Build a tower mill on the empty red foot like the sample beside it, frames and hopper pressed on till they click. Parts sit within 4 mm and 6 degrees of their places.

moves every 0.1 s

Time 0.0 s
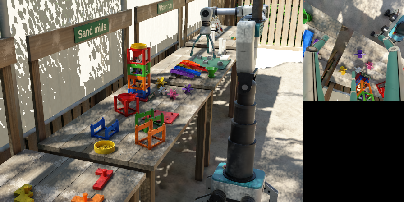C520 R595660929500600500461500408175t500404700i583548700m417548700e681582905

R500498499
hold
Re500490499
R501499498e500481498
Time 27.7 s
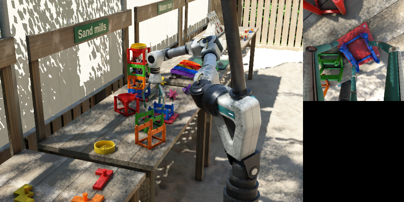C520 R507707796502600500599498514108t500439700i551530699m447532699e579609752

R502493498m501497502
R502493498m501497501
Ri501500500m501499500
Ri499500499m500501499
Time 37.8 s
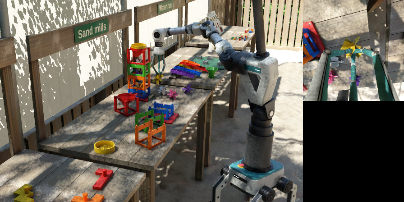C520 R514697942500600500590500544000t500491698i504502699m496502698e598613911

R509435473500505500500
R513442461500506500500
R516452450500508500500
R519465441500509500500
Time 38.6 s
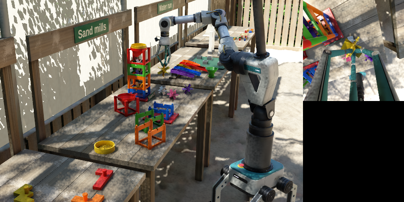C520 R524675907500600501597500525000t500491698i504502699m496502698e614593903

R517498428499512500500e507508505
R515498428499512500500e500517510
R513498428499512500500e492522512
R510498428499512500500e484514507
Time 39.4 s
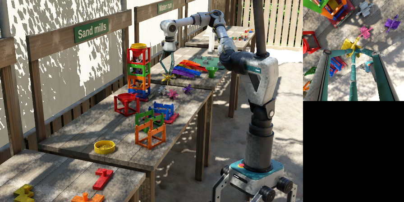C520 R529675859499600500600501498000t500491698i504502699m496502698e608594904

R495498427499512500500
R492498427499512500500
R489498428499512500500
R487499429499512500500
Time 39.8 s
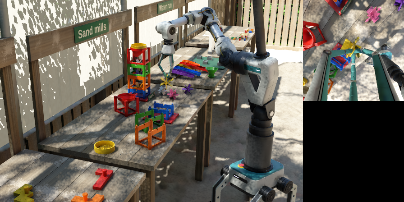C520 R525674835500600501599501484000t500491698i504502699m496502698e593589896

R485498429499512500500
R484498429499511500500
R483499429499511500500
R485508433499511501500
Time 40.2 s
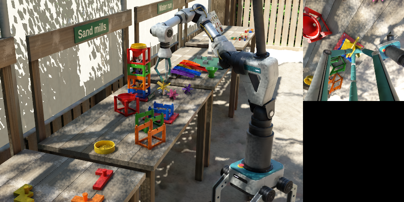C520 R519674811500600501596500472000t500491698i504502699m496502698e576582881

R487522439499510501500
R490537454499507501500e459507465
R494549472e463519481
R497548488498502500500
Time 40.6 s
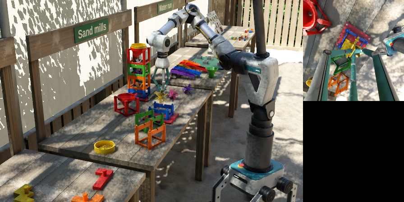C520 R516687797500600501593500464000t500491698i504502699m496502698e563581867

R500538497
R501523500
R502512500
R502505500500500501500
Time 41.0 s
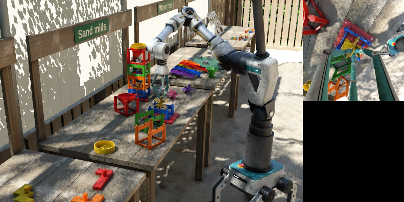C520 R515695796500600500593500464000t500491698i504502699m496502698e558585866

hold
R502500500
hold
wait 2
R503501501499500500500
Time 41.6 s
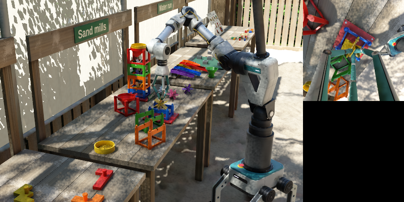C520 R515696796500600500593500464000t500491698i504502699m496502698e558585866

R504504502
R504507503
R502508502499500501500
R501509501
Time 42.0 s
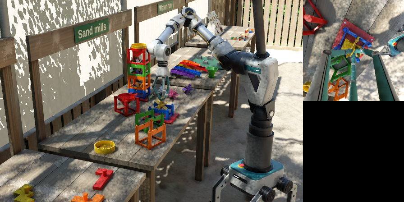C520 R516698797500600499593500464000t500491698i504502699m496502698e558586867

R501510500t500510496i486492493m514492493
R502509499t500503499i495497498m505497498
R502506499t500499500i501500500m499500500
Rt500499500i501501500m499501500
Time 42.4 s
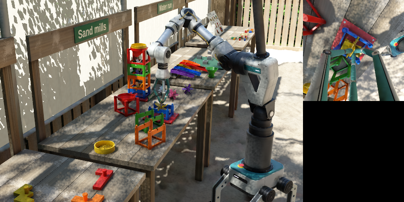C520 R516702797499600498593500464001t500490698i505503699m495503699e557587867

Rt500499500i501501500m499501500
R501499500t500498500i502501500m498501500
Rt500494500i506503500m494503500
Rt500489501i512507500m489506500
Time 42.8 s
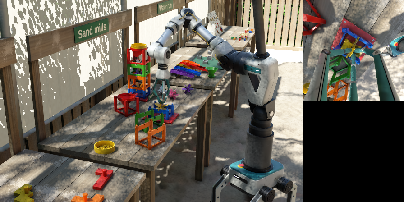C520 R516702797499600498593500464009t500486698i508505699m492505699e557587867

Rm490506500
Rt500497501
hold
R502493500
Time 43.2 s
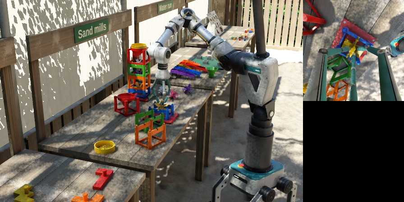C520 R516702797499600498593500464029t500478699i518511699m482510699e557587867

R502482500
R502471500
R502463500i501500500
R501466499
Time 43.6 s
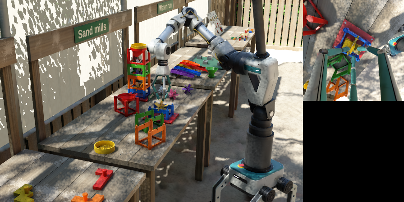C520 R516695797499600498593500464029t500479699i518511699m482510699e560585868

hold
R501489500
R501496500
hold
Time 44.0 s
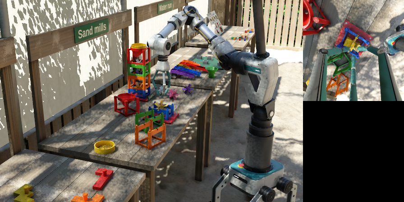C520 R516689797499600498593500464030t500479699i519511699m482511699e561583869

hold
hold
B504503499
B511509496
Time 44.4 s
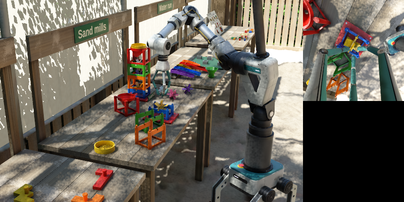C520 R516689797499600498593500463030t500479699i519511699m482511699e561583868

B519515494
B526521491
B534526489
B540531487
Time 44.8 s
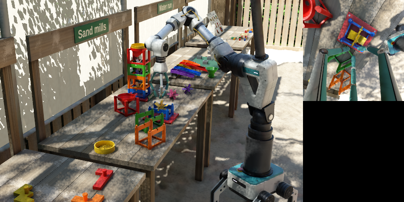C520 R512689786499600498592500461030t500479699i519511699m482511699e559583858

B545535486
B549537485
B552539483
B554541482
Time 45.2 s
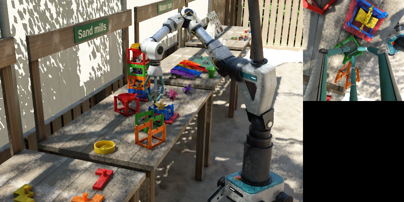C520 R503689767499600498590500456030t500479699i519511699m482510699e555583838

B555542482
B555541483
B553540483
B551539484
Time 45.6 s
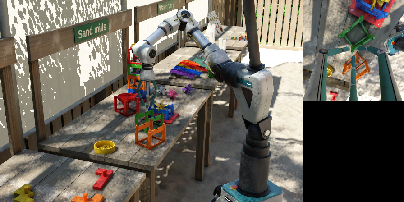C520 R493689748499600499588500452030t500479699i519511699m482511699e548583816

B547536485
B542532487
B535527489
B529522491
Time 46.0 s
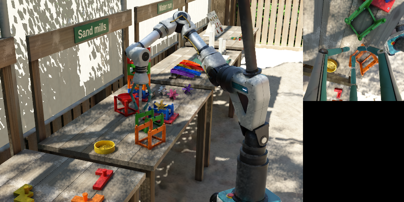C520 R485689733499600499586500448030t500479699i519511699m482511699e542583799

B522517493
B515511495
B506505498
hold
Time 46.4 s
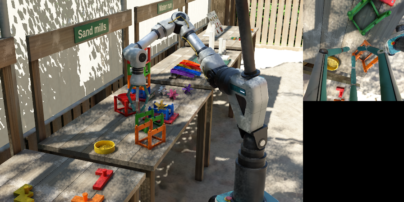C520 R482689729499600499585500447030t500479699i519511699m482511699e540584793

hold
hold
hold
hold
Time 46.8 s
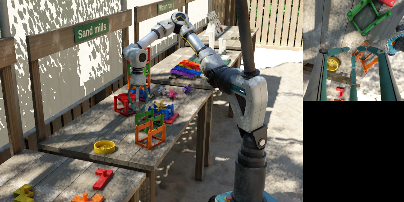C520 R482689730499600498585500448030t500479699i519511699m482511699e540584793

hold
hold
hold
R502487499
R504476497
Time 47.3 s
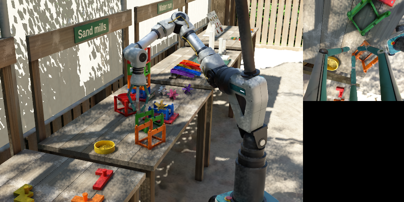C520 R482689730499600499585500448030t500479699i519511699m482511699e540583792

R514472486500503500500
R527477473500505500500e504490492
R537490461501507499500e495494489
R543501455501508499500e487501489
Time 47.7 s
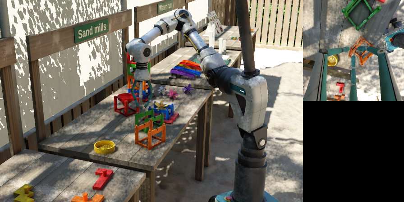C520 R489681723499600499583500444030t500479699i519511699m482511699e543579790

R545511454501509499500e480504486
R544516455500509499500e477505483
R539521461500508499500e473509483
R531525469500506499500e474509483
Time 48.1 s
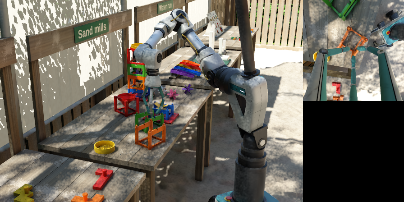C520 R503686708499600500577501436030t500479699i519511699m482511699e536579784

R520523480e479509488
R511518489e486508493
R505511496e490509500
R502507499e492511504
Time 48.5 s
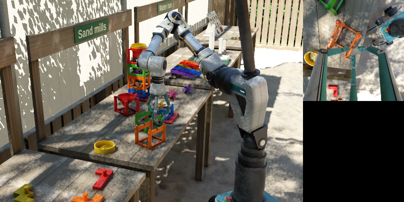C520 R508693703500600501575500434030t500479699i519511699m482511699e530581780

Re494509506
hold
hold
hold
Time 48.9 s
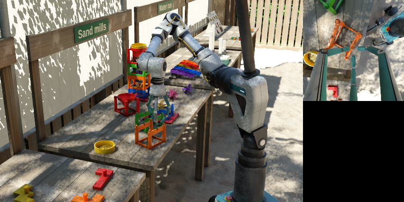C520 R508694703500600500575500434030t500479699i519511699m482511699e529583780

hold
hold
R502508500
R502518500t500502500i498499500m501499500
R502527500t500503499i496498499m503498499
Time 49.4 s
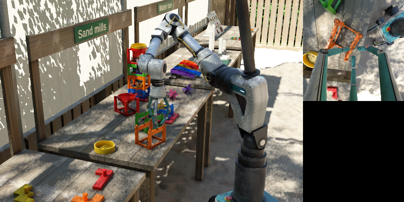C520 R508698703500600500575500434028t500480699i518510699m482510699e528583780

R501529500t500511497i487493496m513493496
R501525500t500504501i497499501m502499501e486513497
R502520500t500506502i497498502m503498502e487515501
Rt500501501i500500502m499500502
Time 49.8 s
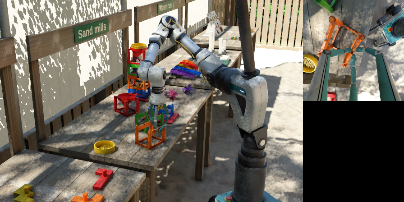C520 R508706703500600500575500433013t500488700i512507700m488507699e524586777

R501505499t500501500i496498501m503498501
Rt500503499i497498499m502498499
Rt500517494i482489492m518489492
Rt500529488i469481482m532482483
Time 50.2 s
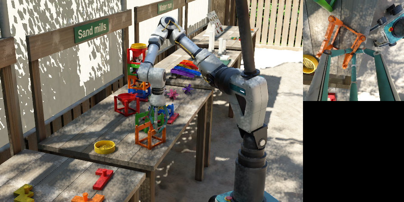C520 R508707703500600500575500434004t500490699i505506698m494506698e523587777

Rt500530486i468479481m532480481
Rt500527488i474480485m525481485
Rt500524489i477480486m523481486
R501492500t500523490i478481487m521481487
R501480500i479481487m521481488
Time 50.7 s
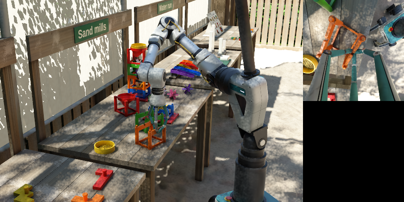C520 R508707703500600500575500434003t500491698i504506697m496506697e523587777

R502463500
R502447500
R502437506500503501500t500524490i479480487m520480488e527493526
R502435516500508500500
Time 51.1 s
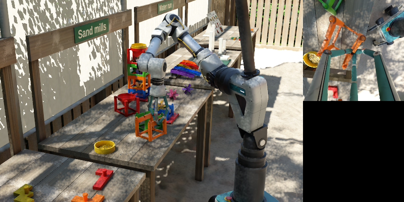C520 R508693704500600500574500433003t500490698i504505697m496505697e530584783

R503445530500513500500
R503460543500518500500i480479487
R504475552500522500500
R504484555500524500500
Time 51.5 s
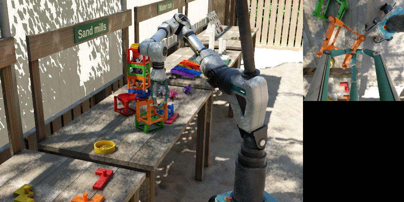C520 R508677716500600499561499421002t500490698i504505697m496505697e542587798

R504488556501524500500i476483486m524484486
R504489556501524500500
R504490556502524500500
R504490556501525500500
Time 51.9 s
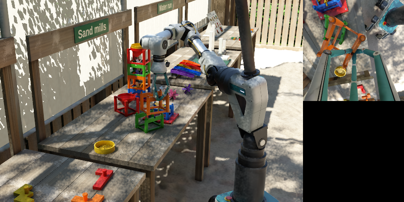C520 R509674735500600498537499407003t500490698i504506697m496506697e553600814

R503490556502525500500
R503489556501525500500
R504489557502524500500
R504489557501524500500
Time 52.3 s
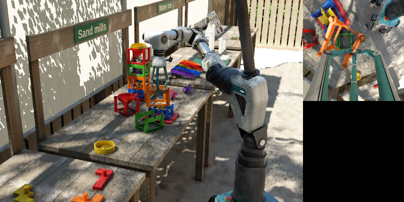C520 R510671754499600499509499400003t500490698i504506697m496506697e568607822

R504489557501524500500
R504490557501525500500
R504493557501525500500
R504500556501524500500
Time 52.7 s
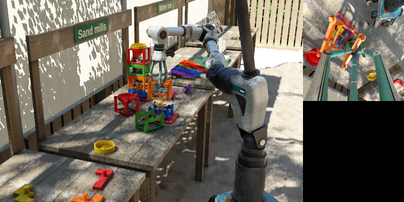C520 R511668773500600499481499402003t500490698i504506697m496506697e586604823

R503514546501520500500e527502501
R502530530501513500500e515508504
R502537515
R501532505
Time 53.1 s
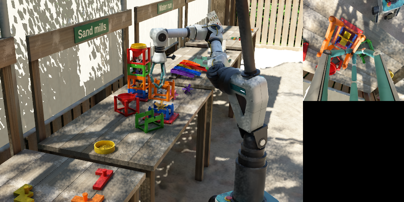C520 R511676785500600499464499407003t500490698i504506697m496506697e593605824

R502520500
R501511499
hold
hold
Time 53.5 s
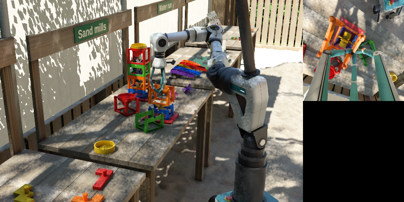C520 R511682786500600500463500407003t500490698i504506697m496506697e593606824

hold
hold
R500503500503500499500
R499508500505500498500
R498511499
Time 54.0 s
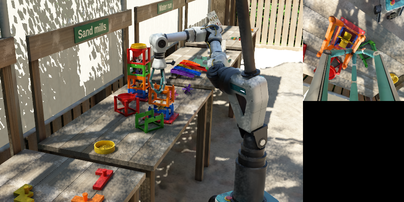C520 R511683786501600502464502407003t500490698i504506697m496506697e591605824

R499512499503500498500
R501511500
R501510500t500518493i481487490m518487490
R501508500t500506498i493495497m506495497
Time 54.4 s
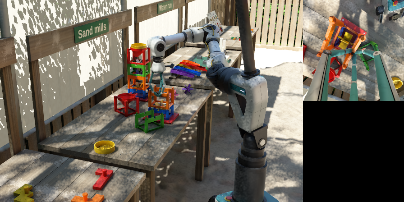C520 R511688786503600504464505407003t500490698i504506697m496506697e588605824

R501505499t500499500i501500500m499500500
Rt500499500i501501500m499501500
Rt500499500i501501500m499501500
Rt500499500i502501500m499501500
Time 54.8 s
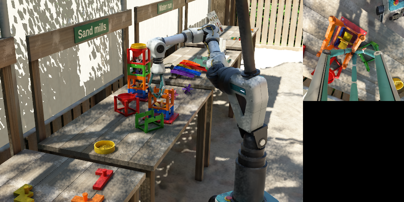C520 R511689786502600505464505407008t500488699i506507698m494507698e588605824

Rt500495500i507503500m494503500
Rt500487500i514505501m487505501
Rt500483500i517507501m483507501
Rt500483500i517508501m483508501
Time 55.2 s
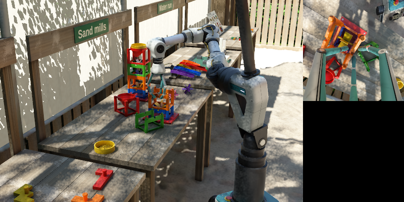C520 R511689786503600505464505407041t500471699i522514699m478514699e588605824

Rt500484501i516508501m484508501
Rt500484501i516508501m484508501
Rt500483500i515509500m484508500
Rt500483500i515509500m485509500
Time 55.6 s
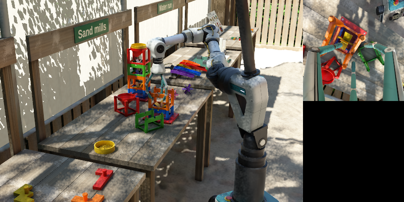C520 R511689786503600505464505407087t500449700i543525700m457525699e588605824

Rt500488500i512507500m488507500
hold
hold
R502490501500497501500
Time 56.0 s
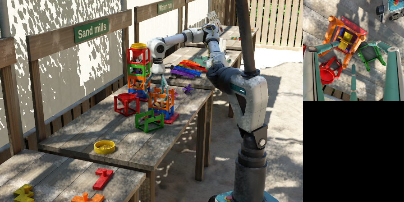C520 R511689786503600505464505407107t500440700i552530700m448530700e588605824

R502476503499493500500e505502501
R501468507499488500500e507503501
R501469509499484500500e506505502
R501479511499480500500
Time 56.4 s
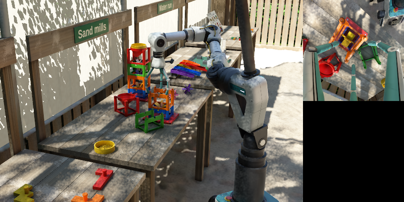C520 R511680788502600504477504403107t500440700i552530700m448530700e590606824

R501488512499478500500
R501495512499477500500
R500498513499477500500
R501498513499477500500
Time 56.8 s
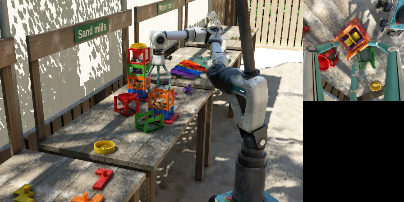C520 R510679792501600502503502400107t500440700i552530700m448530700e593608825

R501499513499477500500
R501498513499477500500
R501499513499477500500e502512504
R501499512499477500500e502512504
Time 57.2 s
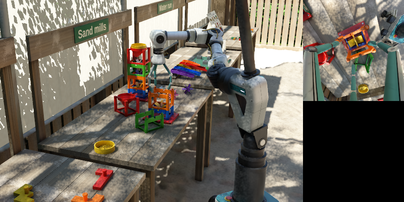C520 R510679797501600501529501404107t500440700i552530700m448530700e594611826

R501499512499477500500e502512504
R501501512499478500500e502510503
R501504512500478501500e502510503
R501507510500481501500
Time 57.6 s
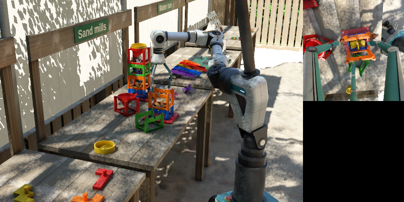C520 R510680801500600500553500415107t500440700i552530700m448530700e596614827

R501509508500485501500
R501510505500490500500
R501510503
R500512502
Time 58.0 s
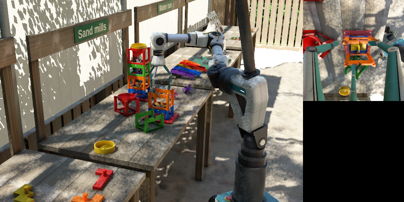C520 R510683803500600500562500422108t500440700i552531700m448530699e597616828

R499515502
R498518502
R498519502
R499513501
